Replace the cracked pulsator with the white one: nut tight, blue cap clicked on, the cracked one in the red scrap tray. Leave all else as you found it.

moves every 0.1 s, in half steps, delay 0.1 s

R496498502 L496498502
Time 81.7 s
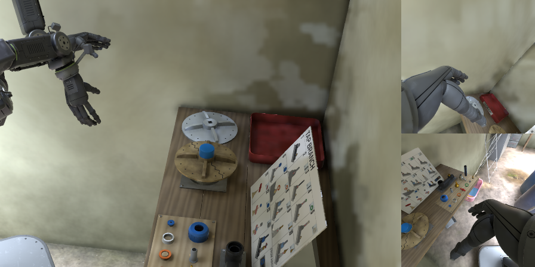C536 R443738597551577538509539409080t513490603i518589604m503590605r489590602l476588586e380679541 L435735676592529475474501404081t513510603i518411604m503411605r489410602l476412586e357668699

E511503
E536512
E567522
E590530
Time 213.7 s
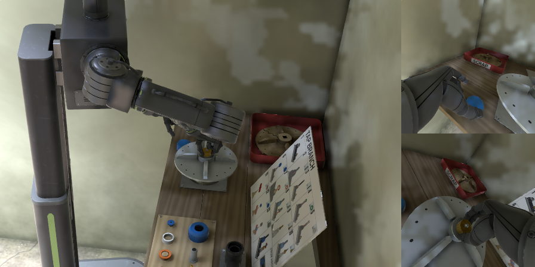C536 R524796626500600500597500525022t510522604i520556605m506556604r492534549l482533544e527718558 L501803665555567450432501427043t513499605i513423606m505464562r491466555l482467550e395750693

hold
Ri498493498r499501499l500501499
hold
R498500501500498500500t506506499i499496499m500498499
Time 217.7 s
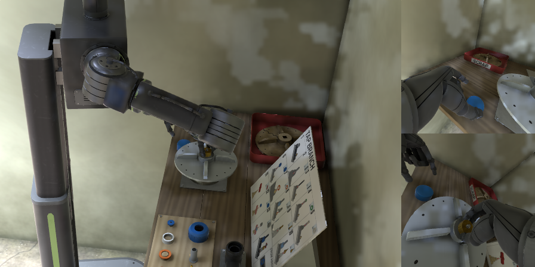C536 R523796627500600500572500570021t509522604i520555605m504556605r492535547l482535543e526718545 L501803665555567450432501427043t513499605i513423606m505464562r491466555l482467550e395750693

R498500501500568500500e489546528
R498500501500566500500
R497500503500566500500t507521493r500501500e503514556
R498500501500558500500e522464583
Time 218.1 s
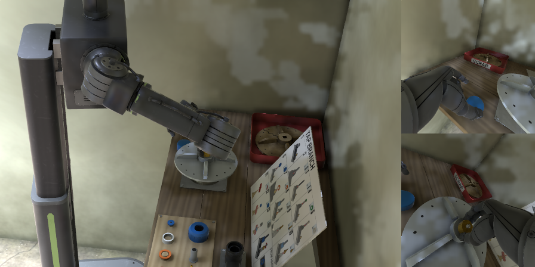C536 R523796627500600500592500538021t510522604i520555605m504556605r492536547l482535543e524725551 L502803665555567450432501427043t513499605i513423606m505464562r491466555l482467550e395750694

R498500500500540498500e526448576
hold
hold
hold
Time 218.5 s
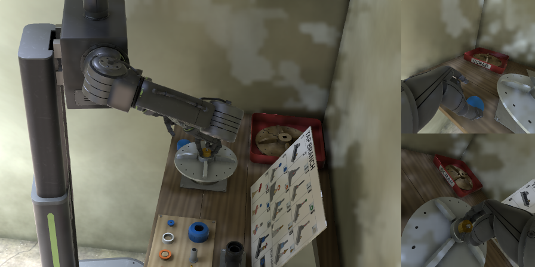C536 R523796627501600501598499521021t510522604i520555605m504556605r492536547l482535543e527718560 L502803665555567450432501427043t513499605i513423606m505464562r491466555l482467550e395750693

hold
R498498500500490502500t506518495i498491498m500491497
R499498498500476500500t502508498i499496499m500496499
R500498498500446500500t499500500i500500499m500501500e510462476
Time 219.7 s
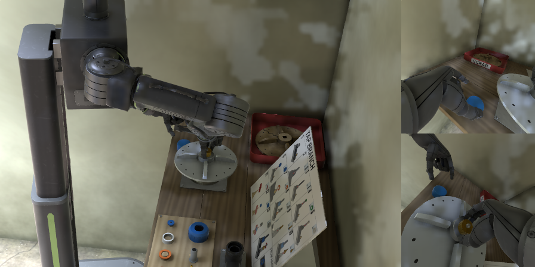C536 R523796627500600500529500596032t511517604i520561605m504561605r492536548l481536543e529704548 L502803665555567450432501427043t513499605i513423606m505464562r491466555l482467550e395750693

Rr500498505l500499503
R499498498t501500500i500501500r500499503l501498505
Rt501503500i500498500m500497500r500498505l500499505
Rt501505500i500495500m500495500
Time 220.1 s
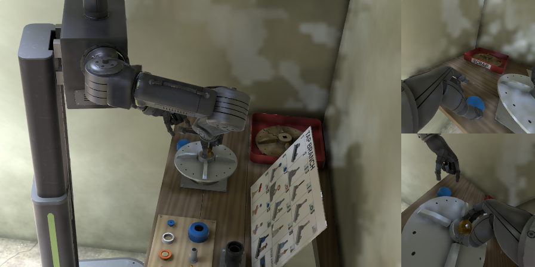C536 R524796627500600500524500597031t512517604i520561605m505561605r492535552l482533548e530703549 L501803665555567450432501427043t513499605i513423606m505464562r491466555l482467550e395750693

Rm500495500
Rt501504500i500495500m500495500
Rt501500500i499500500m500499500
Rt501508498i499497499m500496498l501500499
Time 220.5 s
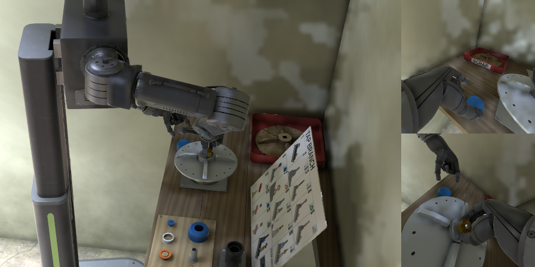C536 R524796627500600500524500597024t513520604i520557606m505557606r492534555l482533550e530703549 L502803665555567450432501427043t513499605i513423606m505464562r491466555l482467550e395750693

Rt501516496i499493498m500493497r500500498l501500498
Rt502521494i499490497m500490496
Rt501519494r500500497l500500498
Rt501519494i498489497m500489496l500500498
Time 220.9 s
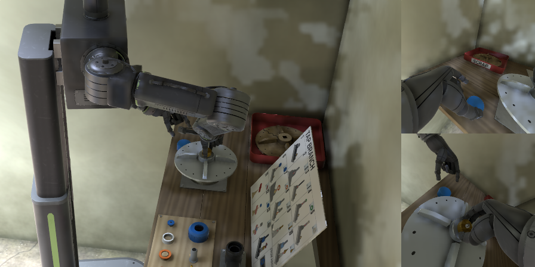C536 R524796627500600500524500597021t513522604i520557605m505557605r492534553l482533548e530703549 L502803665555567450432501427043t513499605i513423606m505464562r491466555l482467550e395750693

R498500500500496500500t501519494r500500498
R498500500500474500500r500500498l501500498
R498500500500458500500r500500498
R498500500500478500500
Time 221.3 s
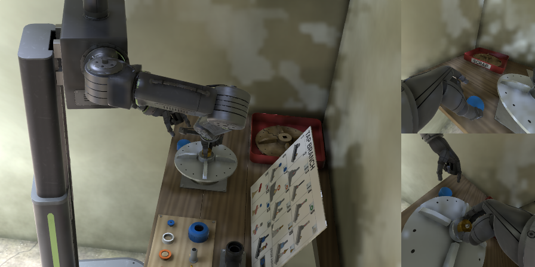C536 R524796627500600500514500599021t514522604i520556605m505556605r492533551l483533546e530700551 L501803665555567450432501427043t513499605i513423606m505464562r491466555l482467550e395750693

R496500499500514500500r500500498l500500498
R496500499500546500500
R497500497502562500500t497520493m500492497e486560462
R496500499502566500500
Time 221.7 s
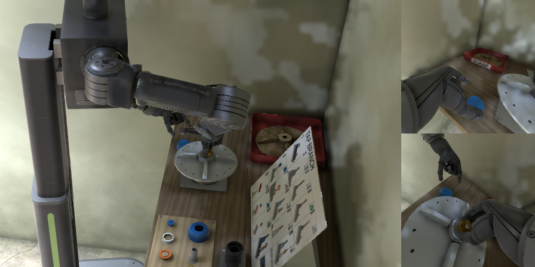C536 R524796627500600500528500596021t512522604i520556605m505556605r492533549l483533544e529704548 L502803665555567450432501427043t513499605i513423606m505464562r491466555l482467550e395750693

R496500499500568500500t501520493m499490496r499501499l500501499
R498500500500568500500
R500500500500568498500t507520494i499492498
R500500498500568498500e486556509
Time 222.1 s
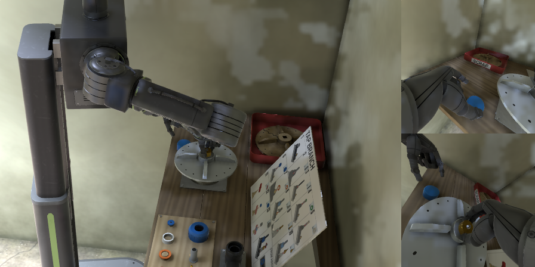C536 R523796627499600500562500579020t505523603i520554605m505557605r492534548l482534543e527714545 L501803665555567450432501427043t513499605i513423606m505464562r491466555l482467550e395750694

R500500498500568498500t512520494m500489496r500501499l500501500
R498500500500568500500
R496500501500568500500t514519494i498491497e488548534
R495500503500568500500e494534546
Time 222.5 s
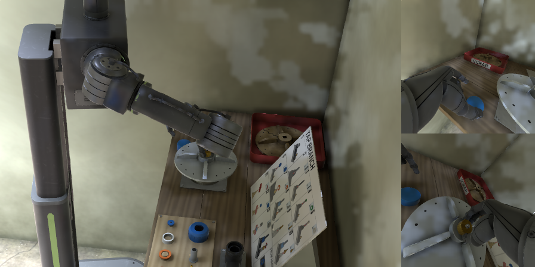C536 R524796627500600501587500550018t504524603i521555605m505555605r492535547l482535543e525723548 L502803665555567450432501427043t513499605i513423606m505464562r491466555l482467550e395750694

R493500504500566500500t516519495i497490497r500501500e518478582
R493498504500548500500t517519494e524454582
hold
R494498507t520517494i497489496
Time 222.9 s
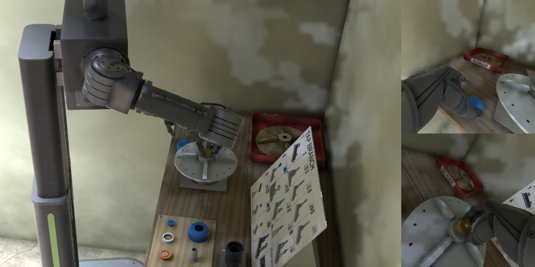C536 R524796626500600501597500522015t503526602i521555605m505553604r492536547l482535543e527719558 L502803665555567450432501427043t513499605i513423606m505464562r491466555l482467550e395750693

hold
hold
hold
R495498505500490500500t510508499i498494499m500496499
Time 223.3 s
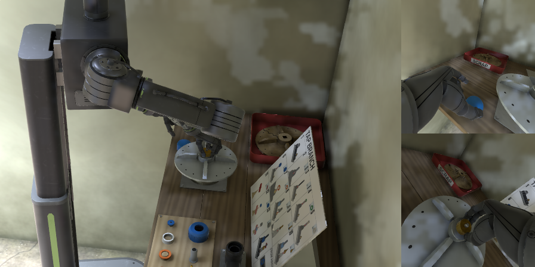C536 R524796626500600501598500521015t503527602i521555605m505553604r492536547l482535543e528718559 L502803665555567450432501427043t513499605i513423606m505464562r491466555l482467550e395750693

R495496505500482500500t500499500i500499500m500500501
R495496503500482500500t500499500i500501500m500501500
R495498503500484500500t501498500i500501500m500502500
R495498503500464500500t502498500i500502500m500502499e507474489
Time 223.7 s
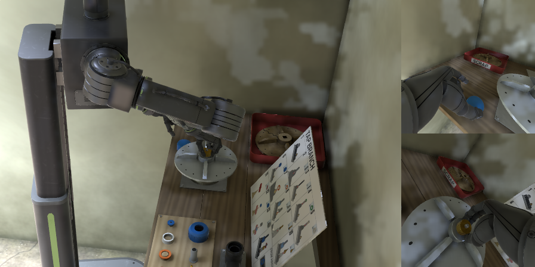C536 R524796626501600501596499529019t501524602i521557605m505555605r492536547l482535543e528717558 L501803665555567450432501427043t513499605i513423606m505464562r491466555l482467550e394750694

R496498501500436502500t502498500i500503499m500502499
R496498501500412502500t506492501i500507500m500507500r500500501l500499501e503468443
R499500498500406500500t509494502i499503500m500505500e497480434
R499498498500422500500t510494502r500498505l500498504
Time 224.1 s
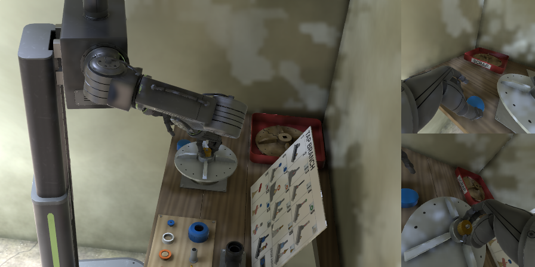C536 R523796627500600500576500565031t506518603i521562605m505561605r492536548l482534544e529712551 L501803665555567450432501427043t513499605i513423606m505464562r491466555l482467550e395750694

R499498496502446499500t506498501r500499503l500500503
R499498498500472500500t503500500l500499502
Rt501501500r500499503l500500501
R498498501500496500500l500500501
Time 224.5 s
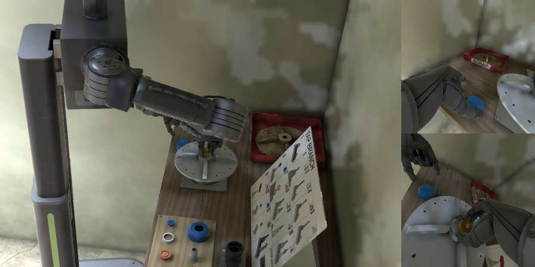C536 R524796627500600500559500581033t512516604i520561605m505562605r492534552l481533547e529709548 L502803665555567450432501427043t513499605i513423606m505464562r491466555l482467550e395750694

R498498500t500502500i499498500m500498500r500500504l501500503
Rt500508500i499495500m500493500
Rt500504500m500491500
Rt500504500i500496500m500496500
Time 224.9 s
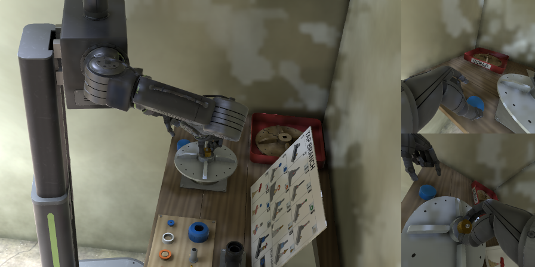C536 R524796627500600500558500581025t512520604i520558605m505557605r492534555l482533549e529709548 L501803665555567450432501427043t513499605i513423606m505464562r491466555l482467550e395750694

Rt500503500i500498500m500499500
Rt501514497i499494499m500495498r500500498l500500499
Rt502524492i499489497m500490496l500500498
Rt503526490i499488496m500489495r500500497
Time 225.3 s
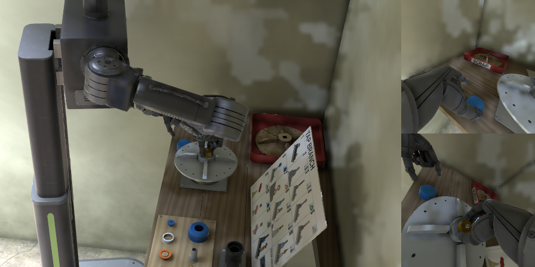C536 R523796627500600500558500581022t512522604i520557605m505557605r492534554l482533549e529709548 L501803665555567450432501427043t513499605i513423606m505464562r491466555l482467550e395750693

Rt503526490i498486495m499487494l501500498
Rt503522493i498487497m499488496r500500498l501500498
R498500500500496500500t503517495i498490497m500490497r500500498
R498500500500476500500t503518494m500491497r500500498l500500498e499496487
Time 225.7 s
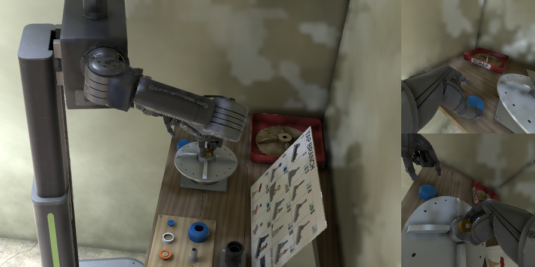C536 R524796627500600500558500582021t512522604i520557605m505556605r492534552l483533546e529709548 L502803665555567450432501427043t513499605i513423606m505464562r491466555l482467550e395750694

R498502500500458500500i499490497r500500498l500500498
R498500500500474500500r500500498
R498500500500508500500
R496500501500538500500t500521493i499488497m500491497r500501498l500501499
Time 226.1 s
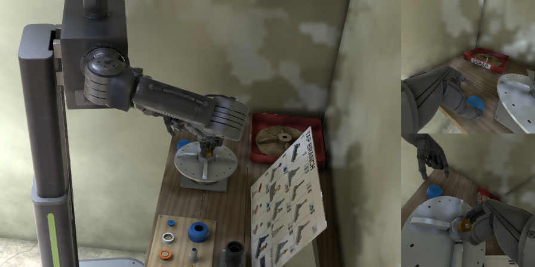C536 R524796627500600500547500588021t514522604i520557605m504555605r492534549l482533544e528709546 L502803665555567450432501427043t513499605i513423606m505464562r491466555l482467550e395750693

R496500501500552500500t500524491i499487496m500490496
R496500501500556500500t502527490i498486496m500489496l500501499
R496502501500556500500m500488495r499501499
R498500501500556500500t506526490l500501499
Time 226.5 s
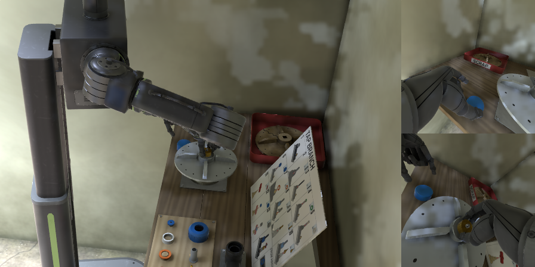C536 R523796627500600500570500571021t508522604i520555605m504556605r492535548l482534543e527716546 L501803665555567450432501427043t513499605i513423606m505464562r491466555l482467550e395750694

R498500501500558500500t508526490e492538525
R498500500500558500500e496528534
R500500500500558498500t511526490i498489496r500501499
R500500500500558498500e497524540
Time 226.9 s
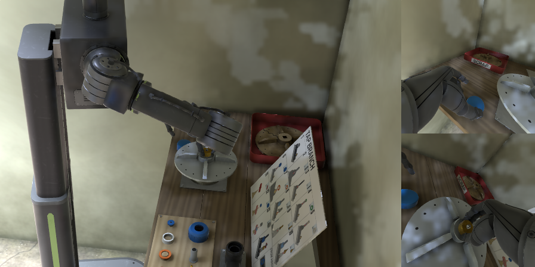C536 R523796627500600500589500545019t505523603i520554605m505557605r491536547l482535543e526722551 L501803665555567450432501427043t513499605i513423606m505464562r491466555l482467550e395750694

R498500500500554500500t515526490m500486494e512484564
R500500498500540500500e517466561
R501500496
Rt518526490m499484494
